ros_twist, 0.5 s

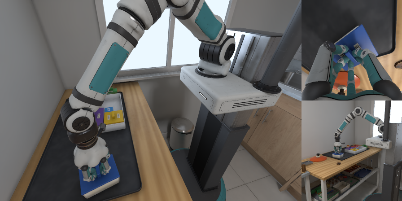R 600 238 949, 0 0 -100, -29 96 0, 24, tips 0 -28 145, 12 -2 146, 12 11 144, -12 11 144, -12 -2 146. Base. Camera 476 544 1428, -18 -82 -55, -98 21 1

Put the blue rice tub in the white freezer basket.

twist: {linear: {x: -0.001, y: -0.025, z: 0.071}, angular: {x: 0.00, y: 0.00, z: -0.02}}
gripper: {position: 0.009}
thumb: {thumb_x: 0.000, thumb_y: 0.000, thumb_z: 0.000}
index: {index_x: -0.002, index_y: -0.003, index_z: -0.002}
middle: {middle_x: -0.002, middle_y: 0.004, middle_z: 0.001}
ring: {ring_x: 0.002, ring_y: 0.002, ring_z: 0.000}
little: {little_x: 0.002, little_y: -0.005, little_z: 0.000}
cmd_vel: {linear: {x: 0.000, y: 0.000}, angular: {z: 0.000}}
